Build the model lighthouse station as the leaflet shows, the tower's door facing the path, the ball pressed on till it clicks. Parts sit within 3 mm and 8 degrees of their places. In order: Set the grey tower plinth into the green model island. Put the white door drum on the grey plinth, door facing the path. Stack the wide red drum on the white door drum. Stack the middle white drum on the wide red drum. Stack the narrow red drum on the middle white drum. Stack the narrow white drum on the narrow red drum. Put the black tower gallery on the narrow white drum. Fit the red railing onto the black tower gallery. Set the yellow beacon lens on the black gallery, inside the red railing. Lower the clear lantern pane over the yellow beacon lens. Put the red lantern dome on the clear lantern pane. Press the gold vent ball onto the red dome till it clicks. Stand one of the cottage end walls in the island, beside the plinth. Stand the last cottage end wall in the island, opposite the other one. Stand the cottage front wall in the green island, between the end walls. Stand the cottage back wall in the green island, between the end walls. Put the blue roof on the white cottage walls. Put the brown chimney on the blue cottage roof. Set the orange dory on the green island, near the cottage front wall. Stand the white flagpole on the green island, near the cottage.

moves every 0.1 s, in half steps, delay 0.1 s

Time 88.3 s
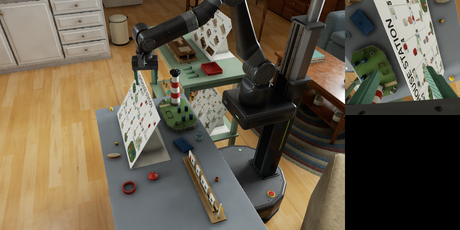C539 R468667510500600501400500496074e553570524

R464530403
R466534404
R469538403497502501500
R473542404
R476546406
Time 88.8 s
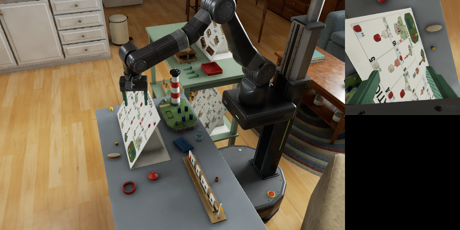C539 R459677483500600500400500497074e541581510

R480550407
R481554410
R485558411
R490562414
R494566415
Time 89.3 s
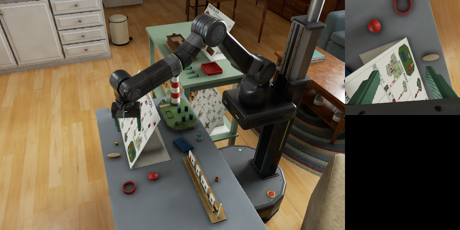C539 R453692458500600500400500497074e533596495

R495568418
R495574422
R498578428
R499584435
R498588443500502500500
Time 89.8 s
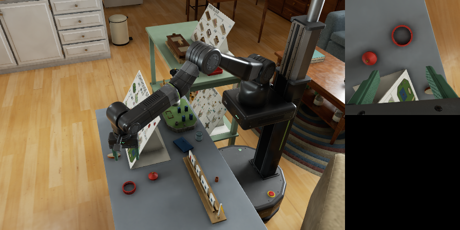C539 R452712437500600500400500497074e527616480

R499590456
R500588470
R501570483
R500548494
R500522500
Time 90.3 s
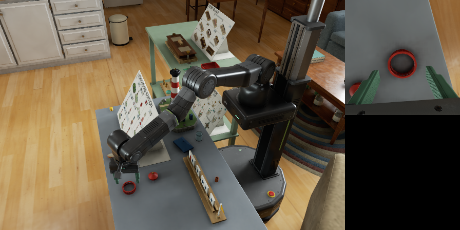C539 R451734427501600501400501497074e524637471

hold
R501498503
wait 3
R502498505
R502496505
hold
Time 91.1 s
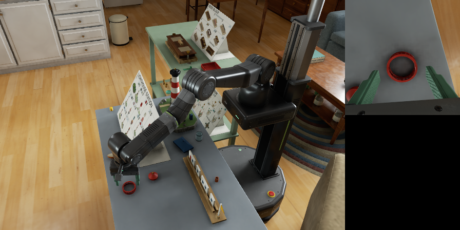C539 R451736427500600501400500497074e524639471

hold
hold
R503516503499500502500
R503536503
R503544503
R501536503
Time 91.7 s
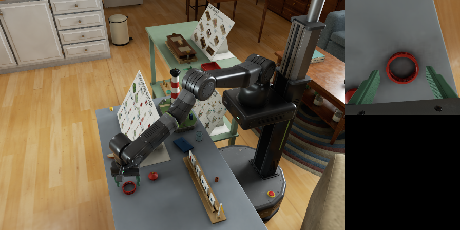C539 R452739428500600500400500498074e524641471

R501520503
hold
hold
hold
R502498501497500501478
hold
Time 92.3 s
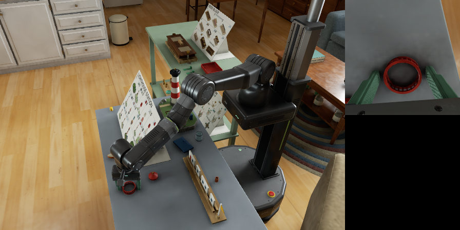C539 R452745428500600500400500498074e523644470

R501496503500500500500
R501498503
hold
hold
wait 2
R501480503
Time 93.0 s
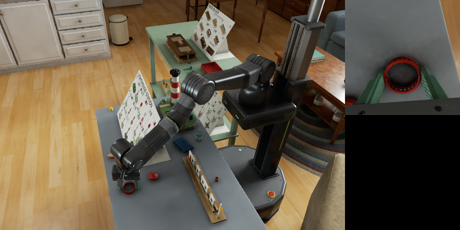C539 R452745428499600500400499498056e523644470

R502456505
R503426508
R503408514
R503396523
R507396531
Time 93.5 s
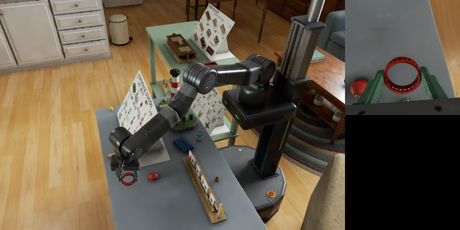C539 R452728430499600500400499498056e525633473

R509398541
R512402550
R514406560
R516412567
R514420575501498498500
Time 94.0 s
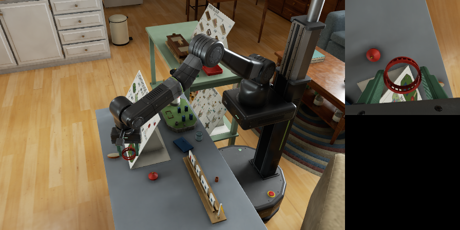C539 R455703442499600499400499498056e530610482

R516426580
R519432586
R520434588
R521438591
R523442592
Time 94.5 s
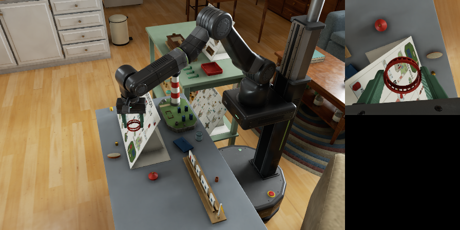C539 R459684464500600499400500497056e537591497

R525448592
R527454596
R530462599500498500500
R532470600
R536478601
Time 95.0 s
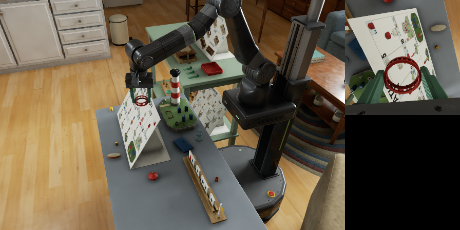C539 R466672490499600499400499496056e547576512

R538486602
R540492603
R540496601
R543496600
R546498599
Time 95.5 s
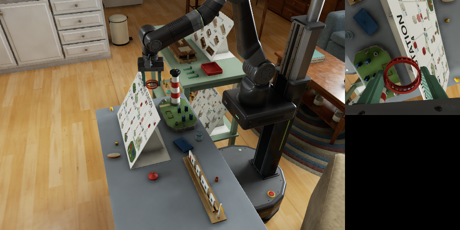C539 R476670517500600499400500496056e557567526

R546498599
R546500599
R548502598
R551504597502498501500
R549504596
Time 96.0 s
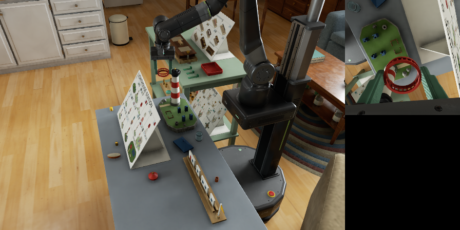C539 R488670543499600499400499496056e566562536

R549506596
R546512593
R541518584
R531522561
R520522536
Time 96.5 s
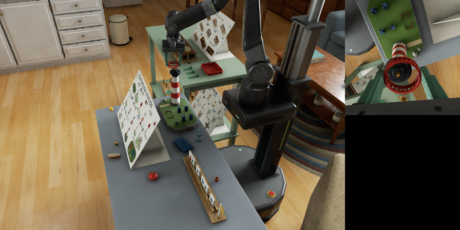C539 R500673567499600499400499495056e572560544

R509516515
hold
hold
hold
hold
hold
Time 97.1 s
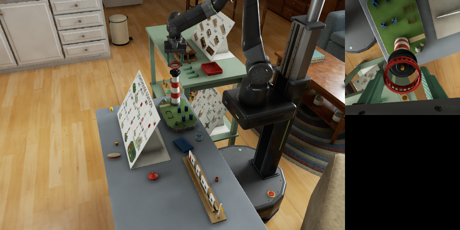C539 R501676571499600500400499495056e571561546

hold
R502500496
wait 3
R501512498
R501524498
R501528498
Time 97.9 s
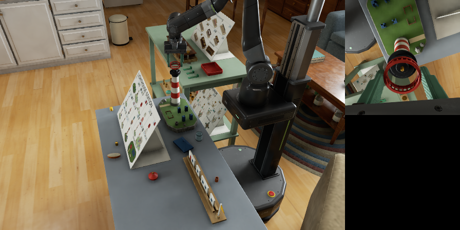C539 R501677570499600500400499495056e570561546

R503526499
R503520499
R503516499
hold
R501502498
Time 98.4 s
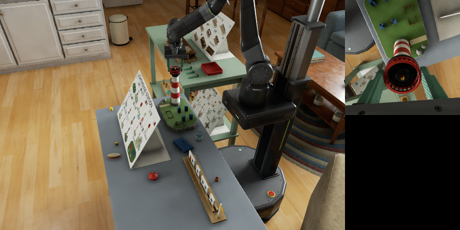C539 R501684570499600500400499495056e566562546

hold
hold
R500500500500500500517
hold
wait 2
R503500499
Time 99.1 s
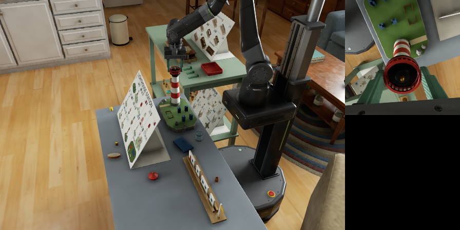C539 R501684570499600500400499495062e565563546

R503500499
hold
hold
R503480499
R503460499
R503440499
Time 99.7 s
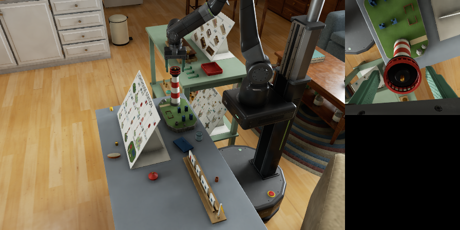C539 R501683570500600500400500495073e566562546

R500430500
R500438500
R501454498
R503476499
hold
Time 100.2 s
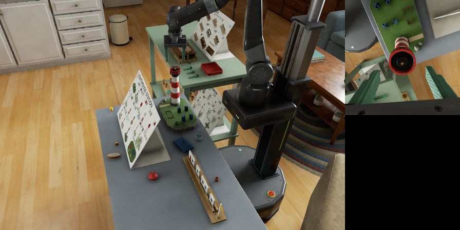C539 R501668570499600500400499495073e576559545

hold
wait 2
R501498498
R501488498e498490499
R500472500e498472499
R502458501e500460500
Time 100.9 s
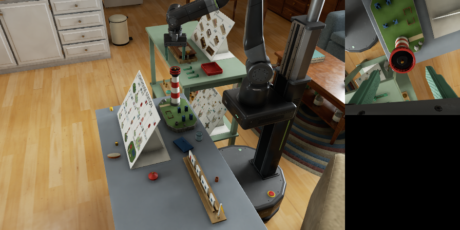C539 R501666570499600500400499495073e576559545

R503454499e500458500
R503458499e498458499
R501470498e496468500
hold
hold
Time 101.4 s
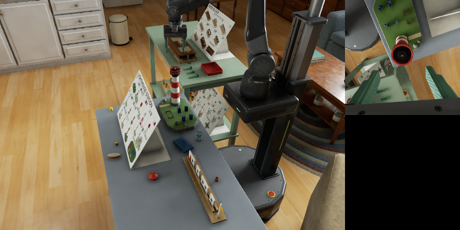C539 R501655570499600500400499495073e576548545

hold
hold
hold
B500498500
B500488500
B500472500
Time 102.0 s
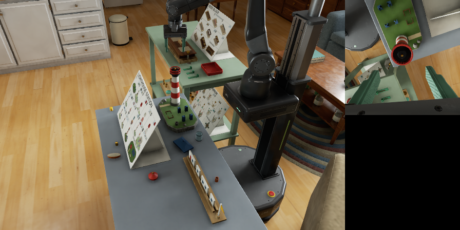C539 R501655570499600500400499495073e576548545

B500460500
B500459499
B500468499
B500485500
hold
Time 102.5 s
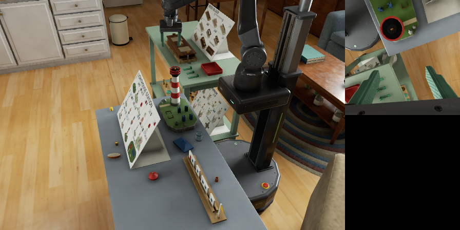C539 R496656588500600499400500495073e571548562

hold
hold
hold
hold
hold
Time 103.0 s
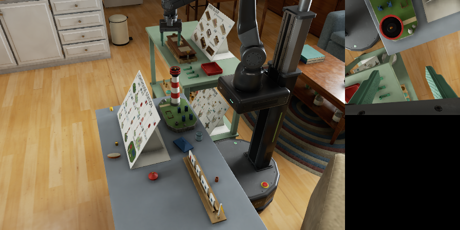C539 R496655587499600500400499495073e571548562

hold
R484512496500500500460
R466526493500500500460
R443546487496504500460
R427558483491508501500
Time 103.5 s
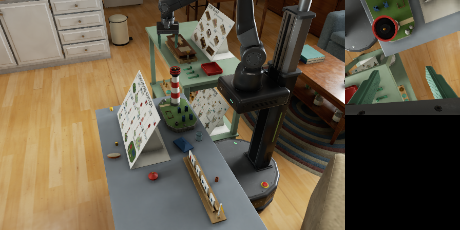C539 R491659586500600499400500495073e566549562

R415566480487512499500
R413566481485516500500
R413566481484516502500
R412566483483516504500
R411564485483518504470
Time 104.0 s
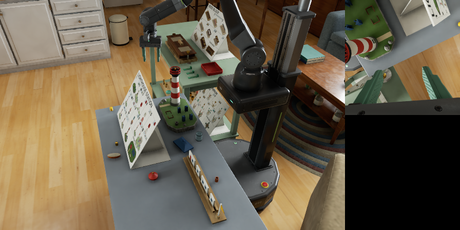C539 R467677581499599487400500508052e540561565

R410564487483518504500
R408564486483516504500
R408564486482516506500
R409564484484518506500
R413564481484518506500
